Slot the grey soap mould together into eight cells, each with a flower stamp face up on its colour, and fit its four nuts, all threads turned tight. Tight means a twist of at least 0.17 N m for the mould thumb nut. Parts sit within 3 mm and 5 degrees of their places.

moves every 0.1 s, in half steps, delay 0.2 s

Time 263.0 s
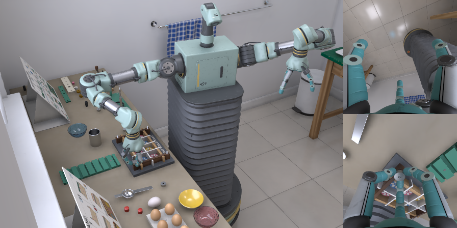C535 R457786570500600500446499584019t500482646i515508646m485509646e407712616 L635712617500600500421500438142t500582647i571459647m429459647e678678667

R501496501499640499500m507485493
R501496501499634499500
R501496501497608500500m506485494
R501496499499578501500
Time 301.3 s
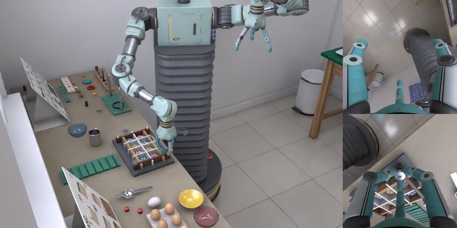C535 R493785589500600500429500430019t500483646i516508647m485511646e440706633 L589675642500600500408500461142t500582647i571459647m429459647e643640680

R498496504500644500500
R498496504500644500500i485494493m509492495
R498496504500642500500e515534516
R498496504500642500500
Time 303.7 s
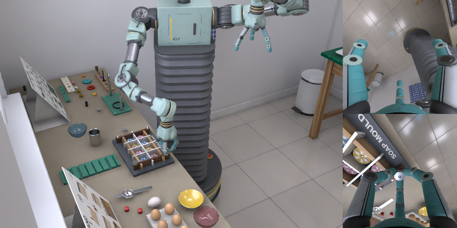C535 R493785589500600500578500437019t500483646i514509647m484509647e444721640 L589675642500600500408500461142t500582647i571459647m429459647e643640680

R497496503499424501500t500499500i501500500m499500500e487446469
R497498503499390501500t500498500i502500500m499502500e487426460
R496498501500368500500t500497500i503501500m498502500
R496498501501362499500t500496500i504501500m497503500
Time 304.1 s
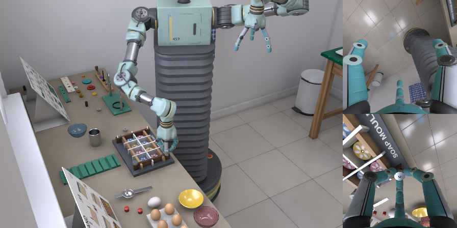C535 R493785589500600500588500453021t500482647i515510647m483509647e442718638 L589675642500600500408500461142t500582647i571459647m429459647e643640680

R497498503501362499500
R498496504500360500500t500499500i503501500m498501500
R500496503500360500500
R497496503500360500500t500499500
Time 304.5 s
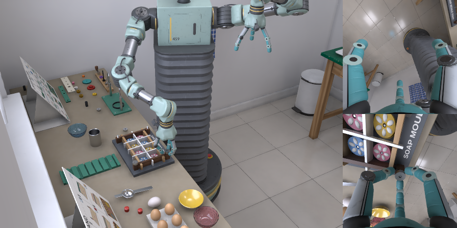C535 R493785589500600500594500533029t500478647i519511647m480512647e440708633 L589675642500600500408500461142t500582647i571459647m429459647e643640680

R497498503500360500500t500499500
R499498501500360500500i500500499
R500498503500362500500
R500496503500366500500
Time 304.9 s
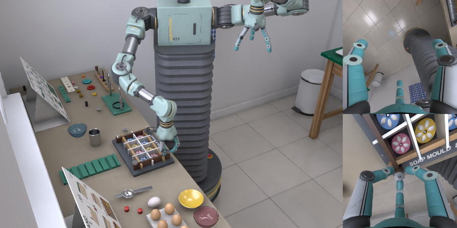C535 R493785589500600500537500593031t500477647i520512647m480512647e441703631 L589675642500600500408500461142t500582647i571459647m429459647e643640680

R497496503501366499500e506488494
R497496503501364499500
R497498503501360499500
R499498501499360499500
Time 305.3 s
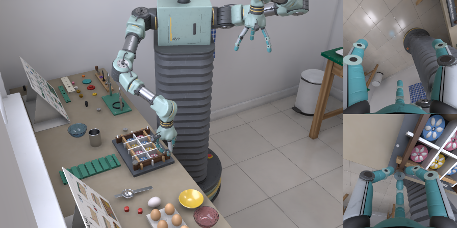C535 R493785589499600500455500589031t500477647i520511646m479512647e442698629 L589675642500600500408500461142t500582647i571459647m429459647e643640680

R500498503499360499500
R500498503500360500500
R499496501500360500500
R497498503500360500500
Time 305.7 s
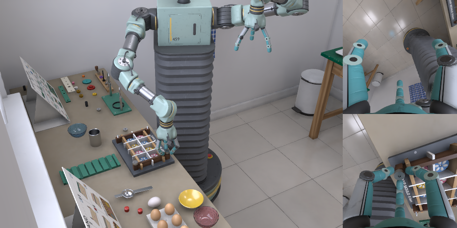C535 R493785589500600500403500525031t500477647i520511646m479512647e442696628 L589675642500600500408500461142t500582647i571459647m429459647e643640680

R497498503500360500500
R498498504500360500500
R499496501500360500500
R497496503501362499500
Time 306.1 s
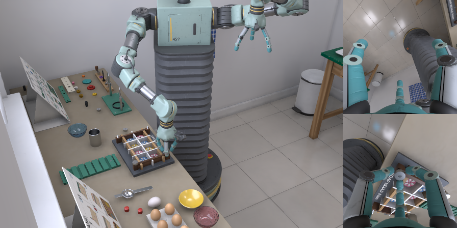C535 R493785589500600500418500443031t500477647i520511646m479512647e444692627 L589675642500600500408500461142t500582647i571459647m429459647e643640680

R497498503501360499500
R497498503500366500500
R499498501500402500500
R499496501500450500500
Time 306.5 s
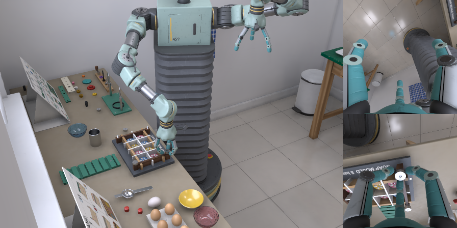C535 R493785589500600500489500401031t500477647i520511646m479512647e445689626 L589675642500600500408500461142t500582647i571459647m429459647e643640680

hold
hold
hold
R498498504499504499500t500505500i496498500m505497499
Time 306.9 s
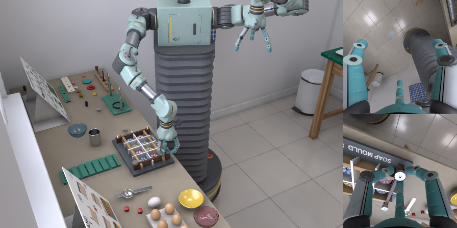C535 R493785589500600500532500405031t500477647i520511646m479512647e446688626 L589675642500600500408500461142t500582647i571459647m429459647e643640680

R498498504499508499500
R498498504499518499500t500505500m505497500
R497496503500534500500t500505500i496498500m504497500
R497498503500572500500t500501499i499499499m501499499
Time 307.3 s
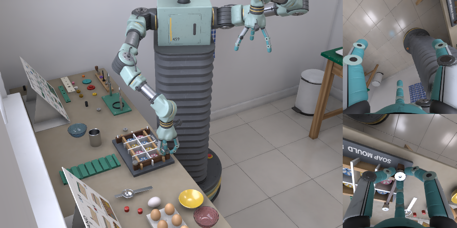C535 R493785589500600500529500404024t500481647i517510647m483510647e445688626 L589675642500600500408500461142t500582647i571459647m429459647e643640680

R499498501500608500500t500504498i494497497m506496497
R499498501500636500500t500507496i489495494m510494494
R499496501500644500500i490496495m509494495
R497496503500646500500t500508497i489496495m509494495e497524506
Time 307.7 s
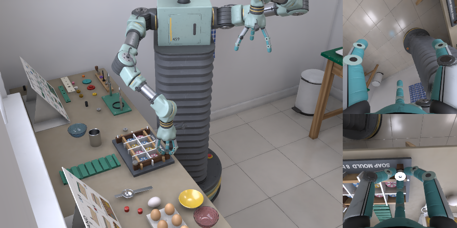C535 R493786589500600500483500401021t500482646i517509646m484510646e445689626 L589675642500600500408500461142t500582647i571459647m429459647e643640680

R497496503500646500500i488495495m510494495
R497496503500646500500t500509496m511493494
R497496503500646500500
R497496503500646500500
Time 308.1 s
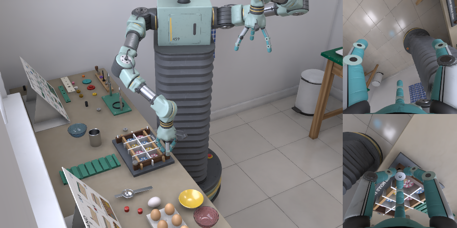C535 R493786589500600500412500452020t500483646i516508646m485509646e444692627 L589675642500600500408500461142t500582647i571459647m429459647e643640680

R497496503500646500500i487495494
R497496503500646500500
R497496503500646500500
R497496503499646501500
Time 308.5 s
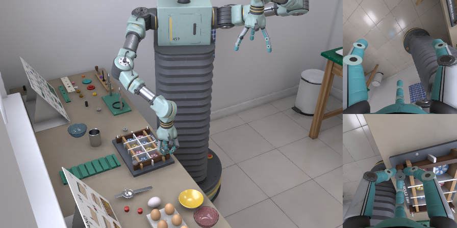C535 R493786589500600500407500538019t500483646i516508646m485509646e442696628 L590675642500600500408500461142t500582647i571459647m429459647e643640680

R497496503500648500500
R498496504500648500500
R498496504500646500500e501536513
R498496504500646500500
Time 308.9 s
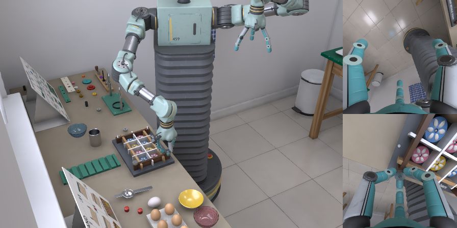C535 R493786589500600500472500596019t500483646i516508646m485509646e441699630 L589675642500600500408500461142t500582647i571459647m429459647e643640680

R498498504500646500500
R498496504500646500500
R498496504500646500500i488496495
R498496504500646500500
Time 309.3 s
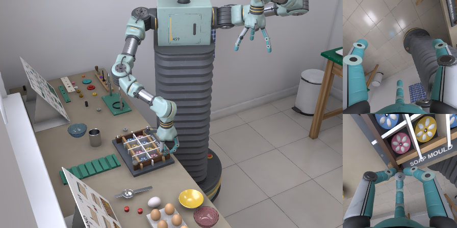C535 R493786589500600500558500582019t500483646i516508646m484509646e440705632 L589675642500600500408500461142t500582647i571459647m429459647e643640680

R498496504500646500500
R498496504500646500500
R498498504500646500500
R497496503499646499500
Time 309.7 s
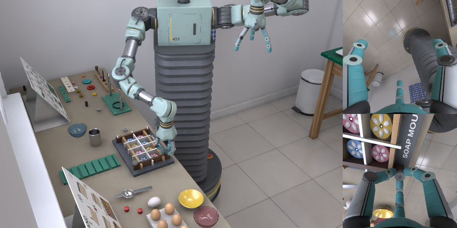C535 R493786589500600500600500506019t500483646i515509646m484509646e441710634 L589675642500600500408500461142t500582647i571459647m429459647e643640680

R499496501499638499500
R499496501500596500500
R499496501500548500500
hold
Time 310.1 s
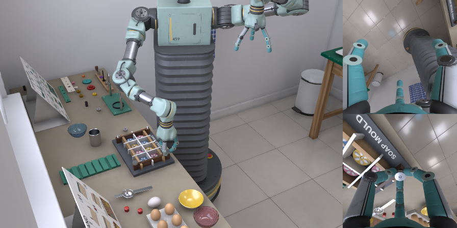C535 R493786589500600500569500427019t500483646i515509646m484509646e441716637 L589675642500600500408500461142t500582647i571459647m429459647e643640680

Rt500505498i492496496m508496496
hold
R497496503500498500500t500504498i494497497m506497497
R497496503500484500500t500502499i498499499m502499499
R499496501500464500500t500499500i500501500m499500500
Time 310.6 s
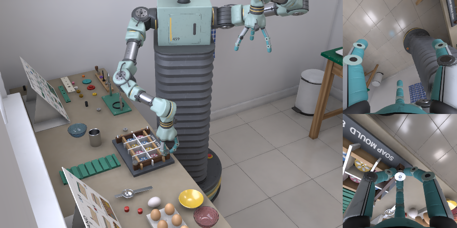C535 R493786589500600500560500420020t500483646i516509646m484509646e442717638 L589675642500600500408500461142t500582647i571459647m429459647e643640680

R499498501500424500500t500498500i501501500m498501500
R499498501500388500500t500497500i503501500m498502500e499466482
R497498503500362500500m498502500
R497496503500356500500t500498500
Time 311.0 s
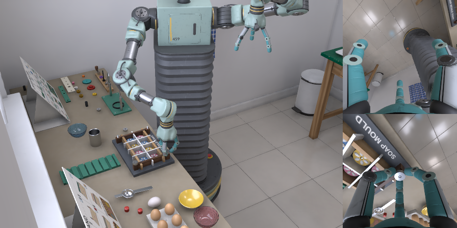C535 R493786589500600500580500440024t500481646i517511647m482510646e442716637 L589675642500600500408500461142t500582647i571459647m429459647e643640680

R497496503500354500500t500498500
R499496501500354500500t500498500i501500500
R499498501500354500500
R498498504500354500500
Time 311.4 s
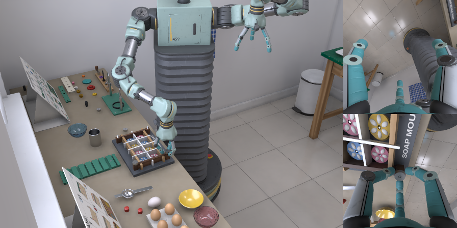C535 R493786589500600500597500524028t500478646i519511646m480511646e441709634 L589675642500600500408500461142t500582647i571459647m429459647e643640680

R497496503500354500500
R497496503500354500500
R499496501500358500500
R500498503500360500500
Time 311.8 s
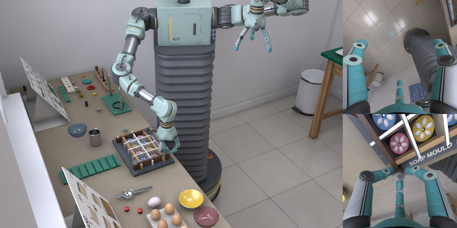C535 R493786589500600500542500591029t500477646i519511647m480511646e441704631 L589675642500600500408500461142t500582647i571459647m429459647e643640680

R500498503500358500500
R497498503500356500500
R497496503500354500500
R497496503500354500500
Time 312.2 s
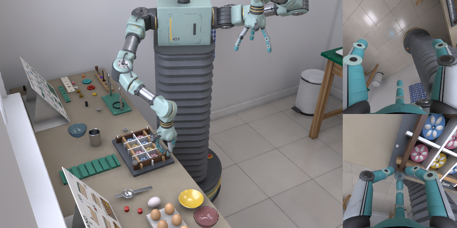C535 R493786589500600500457500590029t500477646i519511647m480511646e442699630 L589675642500600500408500461142t500582647i571459647m429459647e643640680

R499496501500354500500
R499498501500354500500e510490496
R499498501500354500500
R497498503500354500500
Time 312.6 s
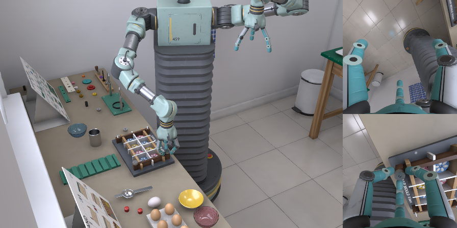C535 R493786589500600500403500523029t500477646i519511647m480511646e443695628 L589675642500600500408500461142t500582647i571459647m429459647e643640680

R497496503500354500500
R497496503500354500500
R498498504500354500500
R499498501500354500500
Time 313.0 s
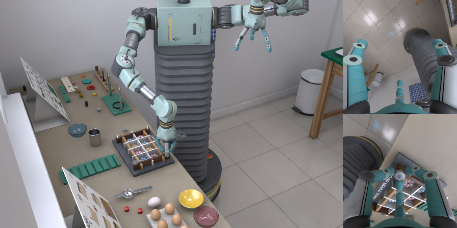C535 R493786589500600500421500438029t500477646i519511647m480511646e444692627 L589675642500600500408500461142t500582647i571459647m429459647e643640680

R500498503500354500500
R499496501500360500500
R497496503500400500500
R497496503500448500500
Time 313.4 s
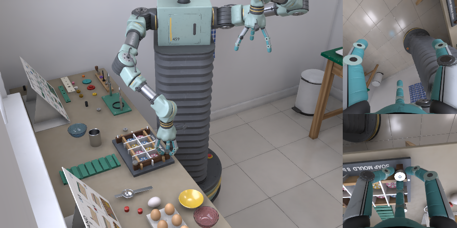C535 R493786589500600500499500400029t500477646i519511647m480511646e445689626 L589675642500600500408500461142t500582647i571459647m429459647e643640680

hold
R498498504500498500500
hold
Rt500503500i497499500m503499500
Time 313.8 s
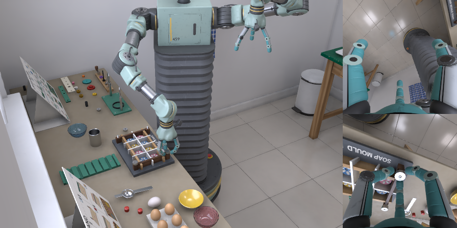C535 R493786589500600500532500405029t500477646i519511647m480511646e446688626 L589675642500600500408500461142t500582647i571459647m429459647e643640680

R499498501500502500500t500504500i496498500m504498500
R499498501500506500500t500504500
R499496501500516500500t500504500i496497500m504498500
R497496503500532500500t500501500i499499500m501499500
R497496503500568500500t500503498i495497497m505497497
R497498503500606500500t500507496i490495494m510494494
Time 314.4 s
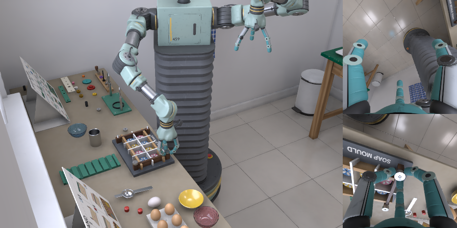C535 R493786589500600500529500404023t500481647i517510647m483510647e446688626 L589675642500600500408500461142t500582647i571459647m429459647e643640680

R497498503500634500500t500509496i487494493m512492493
R497496503500644500500
R497496503500646500500
R497496503500646500500m510492495
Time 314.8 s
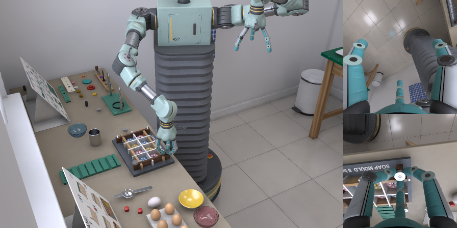C535 R493786589500600500475500403020t500482646i516508646m485510646e445690626 L589675642500600500408500461142t500582647i571459647m429459647e643640680

R497496503500646500500i487496495
R497496503499646501500e494526508
R497496503499646501500
R498496504500646500500
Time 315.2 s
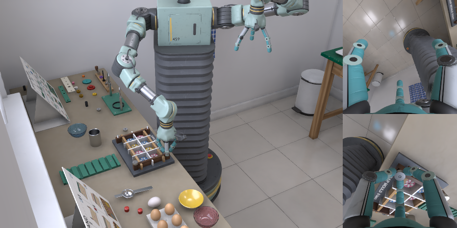C535 R493786589500600501409500459019t500482646i516508646m485509646e444692627 L589675642500600500408500461142t500582647i571459647m429459647e643640680

R498496504499646499500
R498496504500646500500
R498496504500646500500
R498496504500646500500
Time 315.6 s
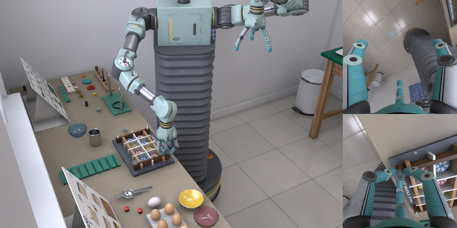C535 R493786589500600500411500546019t500482646i515508646m485509646e442696629 L589675642500600500408500461142t500582647i571459647m429459647e643640680

R498496504500646500500
R498496504500646500500
R499496501500646500500
R499496501500646500500
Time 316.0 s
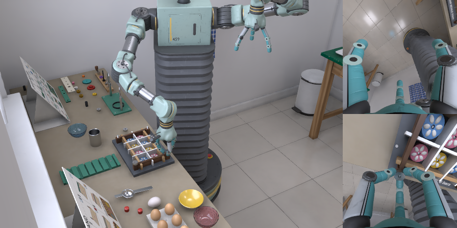C535 R493786589500600500480500598019t500482646i515508646m484509646e441700630 L589675642500600500408500461142t500582647i571459647m429459647e643640680

R499496501500646500500
R499496501500646500500
R499496501500644500500
R499496501500644500500
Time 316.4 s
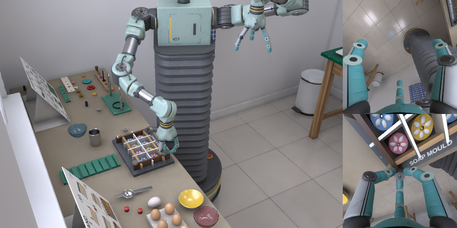C535 R493786589500600500564500577019t500482646i515508646m484509646e441705632 L589675642500600500408500461142t500582647i571459647m429459647e643640680

R497496503500646500500
R497496503500646500500
R497496503500646500500
R499496501500640500500
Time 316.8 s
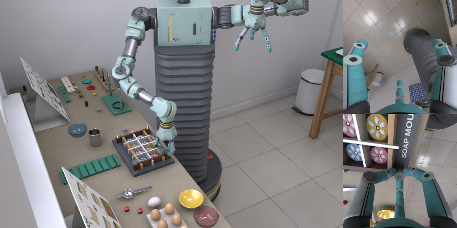C535 R493786589500600500600500498019t500482646i515508646m484509646e441710634 L589675642500600500408500461142t500582647i571459647m429459647e643640680

R497496503500600500500
R497496503500552500500
hold
hold
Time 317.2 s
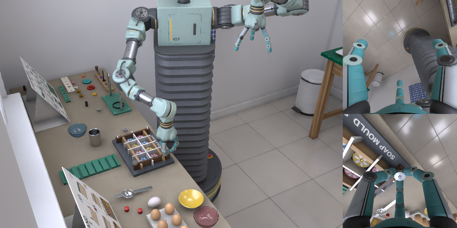C535 R493786589500600500566500425019t500482646i515509647m484509646e441715636 L589675642500600500408500461142t500582647i571459647m429459647e643640680

R497496503499500501500
hold
hold
R497496503500484500500t500506497i490496495m509493495
